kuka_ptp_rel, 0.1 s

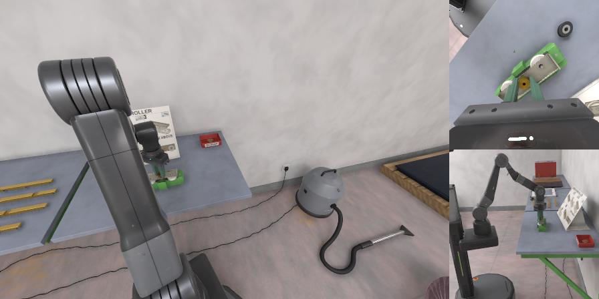R joints 4 35 89 0 56 50, 533 -94 942, 0 1 -100, 81 59 0, 23. Torso joints 447. Base. Camera -94 -47 1503, 67 -43 -60, -54 -84 0

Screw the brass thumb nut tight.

PTP_REL {A1 0.02, A2 0.00, A3 0.00, A4 0.07, A5 -0.03, A6 11.71}
GRIP(0.1)
